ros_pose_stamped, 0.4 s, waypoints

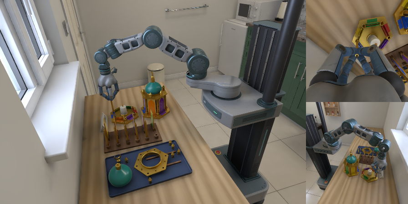R 664 -267 130, 0 0 -100, -11 99 0, 2, tips 0 -9 155, 10 0 156, 0 12 156, -11 0 156. Base. Camera 664 800 730, -20 -82 -54, -96 28 -7
pose: {position: {x: 0.6636, y: -0.2672, z: 0.1298}, orientation: {x: -0.055, y: 0.998, z: -0.001, w: 0.002}}
gripper: {position: 0.0020}
thumb: {thumb_x: 0.0000, thumb_y: -0.0094, thumb_z: 0.1553}
index: {index_x: 0.0096, index_y: 0.0000, index_z: 0.1562}
middle: {middle_x: 0.0000, middle_y: 0.0116, middle_z: 0.1559}
ring: {ring_x: -0.0114, ring_y: 0.0000, ring_z: 0.1559}
base: {forward: 0.0000, left: 0.0000, turn_left: 0.000}

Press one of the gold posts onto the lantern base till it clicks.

pose: {position: {x: 0.6638, y: -0.2662, z: 0.1175}, orientation: {x: -0.056, y: 0.998, z: -0.002, w: 0.000}}
gripper: {position: 0.0000}
thumb: {thumb_x: 0.0000, thumb_y: 0.0235, thumb_z: 0.1279}
index: {index_x: -0.0384, index_y: 0.0000, index_z: 0.1041}
middle: {middle_x: 0.0000, middle_y: -0.0370, middle_z: 0.1037}
ring: {ring_x: 0.0365, ring_y: 0.0000, ring_z: 0.1047}
